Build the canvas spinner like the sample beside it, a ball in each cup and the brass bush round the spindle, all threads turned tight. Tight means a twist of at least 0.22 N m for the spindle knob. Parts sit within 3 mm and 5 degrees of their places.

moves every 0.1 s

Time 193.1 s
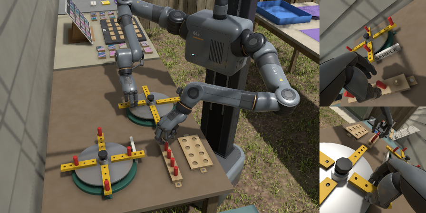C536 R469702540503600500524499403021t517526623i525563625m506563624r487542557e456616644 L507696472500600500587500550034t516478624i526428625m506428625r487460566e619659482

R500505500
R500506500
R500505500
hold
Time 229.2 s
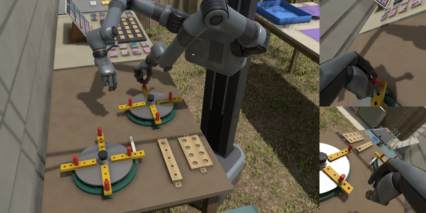C536 R445676536500600500542500409015t516531624i525563625m506562625r487541567e457607639 L481695581501600500587499450012t517469623i525438624m506443624r487458557e551586524

Lt500509500i501490500m500487500r500501504
L500499500t500514500i501486500m500482500r500501505
L500497500t500515500i501486500m500483500r500501505
L500494500t500510500m500489500r500501505
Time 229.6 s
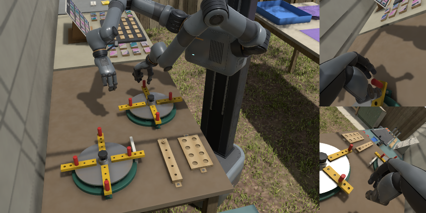C536 R445676536500600500542500409015t516531624i525563625m506562625r487541567e457607639 L481694581501600500587499450041t517482624i526424625m506425625r487459562e551586524

L501489500r500501504
L501484500r500500503
L500472500
L501460499
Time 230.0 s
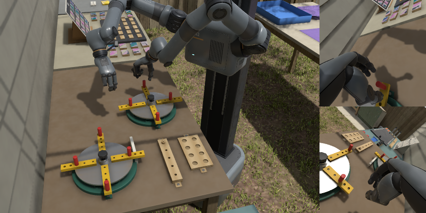C536 R445676536500600500542500409015t516531624i525563625m506562625r487541567e457607639 L481686581501600500587499450050t517487624i527420624m506420625r487460566e555580527

L509453492
L520452483
L532461472
L540475463e550483475
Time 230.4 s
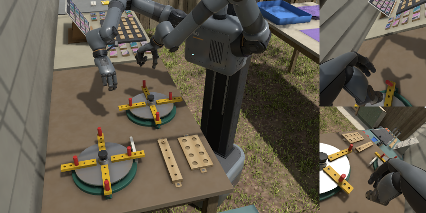C536 R445676536500600500542500409015t516531624i525563625m506562625r487541567e457607639 L489667574500600500587500450051t517487624i527420624m506420625r487460566e573566527

L544488459e550492469
L546497457e551497472
L547500457e553500476
L548500458e556504479
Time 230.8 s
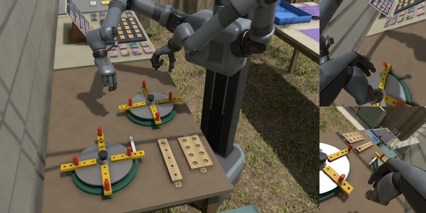C536 R445676536500600500542500409015t516531624i525563625m506562625r487541567e457607639 L509663555500600500587500451051t517487624i527420624m506420625r487460566e596564514

L544501461e553508483
L539501465e550513484
L538500467500500499500e554526478
L542501463e565544473
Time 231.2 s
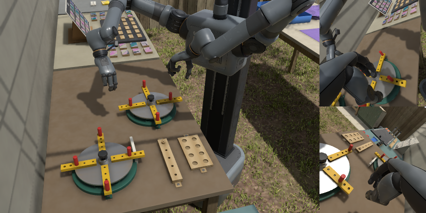C536 R445676536500600500542500409015t516531624i525563625m506562625r487541567e457607639 L526663540499600501587501450051t517487624i527420624m506420625r487460566e620572504

L546502457e573560478
L548502455499500499500e573571491
L548502455e567575505
L548502456
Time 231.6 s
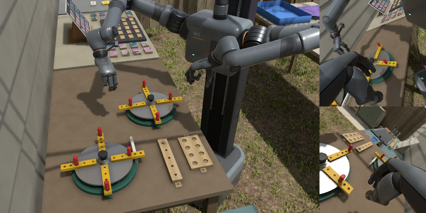C536 R446676536500600500542500409015t516531624i525563625m506562625r487541567e457607639 L546663521498600501587502450051t517487624i527420624m506420625r487460566e652602500

L548502456e544553530
L547501457e533532534
L548501456
L548501456
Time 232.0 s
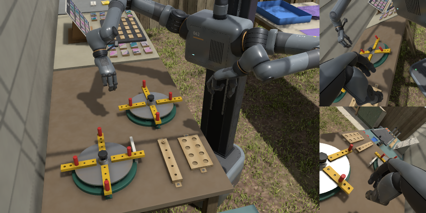C536 R446676536500600500542500409015t516531624i525563625m506562625r487541567e457607639 L567663502499600501587501450051t517487624i527420624m506420625r487460566e669620514

L548501457e513507524
L548502457e507503517
L547503457499500498500e505502511
L546505458e502499506
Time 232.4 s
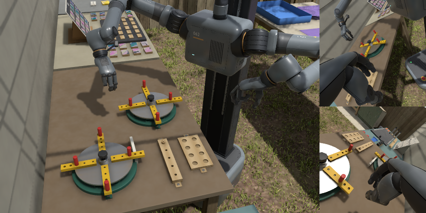C536 R446676536500600500542500409015t516531624i525563625m506562625r487541567e457607639 L587663484499600500587501450051t517487624i527420624m506420625r487460566e673624522

L542509462e501493503
L530514473e500494500
L517516485e500494500
L507511494e500497500
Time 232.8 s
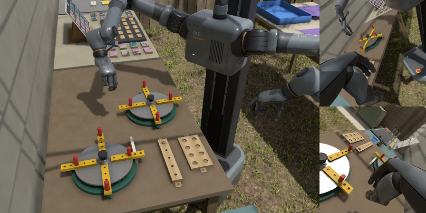C536 R446676536500600500542500409015t516531624i525563625m506562625r487541567e457607639 L600669472500600500587501450051t517487624i527420624m506420625r487460566e673621523

hold
hold
hold
R512500503t500497500i500503500m500504500
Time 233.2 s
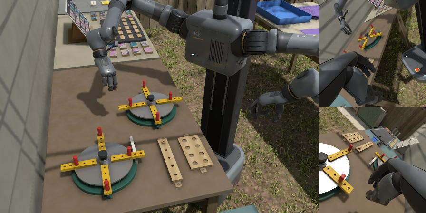C536 R446676536500600500542500409015t516531624i525563625m506562625r487541567e457607639 L600669471500600500587500450051t517487624i527420624m506420625r487460566e673621523

R524501506t500491500i501509500m500509500
R533503508m500509500
R538507509
R534517508
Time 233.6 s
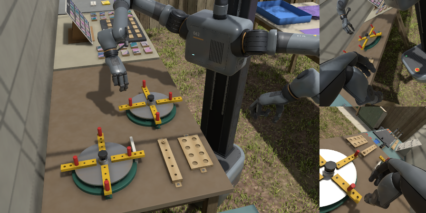C536 R457677538500600500542500409031t516523624i526571625m506571625r487541567e459607645 L600669471500600500587500450051t517487624i527420624m506420625r487460566e673621523

R525527506
R513527503
R504522501e497502493
R501512500500500500500
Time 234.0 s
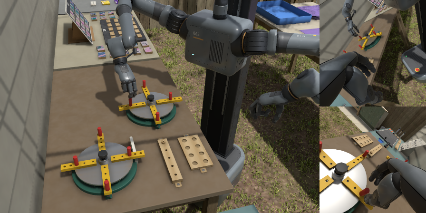C536 R466688540500600500542500409033t516522624i526572625m506572625r487541567e458609645 L600669471500600500587500450051t517487624i527420624m506420625r487460566e673621523

hold
hold
hold
R499500500
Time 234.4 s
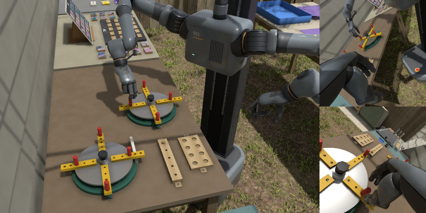C536 R466689540500600500542500409033t516522624i526572625m506572625r487541567e458609644 L600670471500600500587500450051t517487624i527420624m506420625r487460566e673621523

hold
R500505499t501507500i500495500m500494500
R500513498
R499517497t500507500i500495500m500494500
